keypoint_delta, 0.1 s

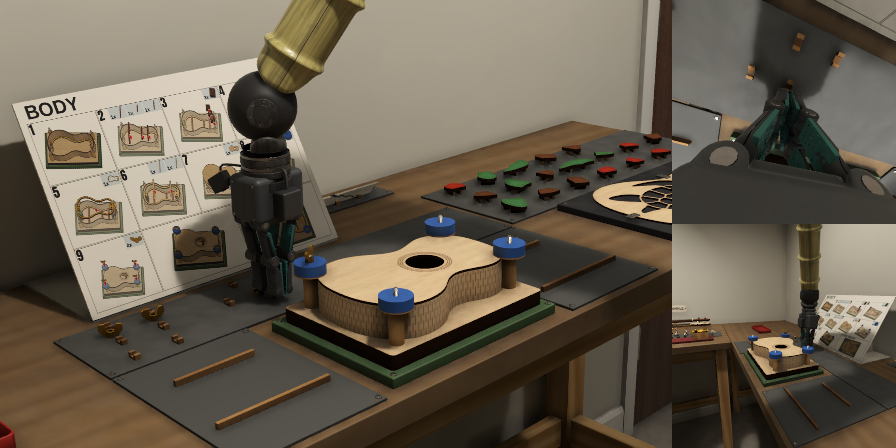R -104 524 1295, -1 100 0, 71 0 71, 2. Base. Camera 1437, -1 33 94, 100 4 0

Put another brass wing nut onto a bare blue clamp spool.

R512475501504501503495501498 B500500500
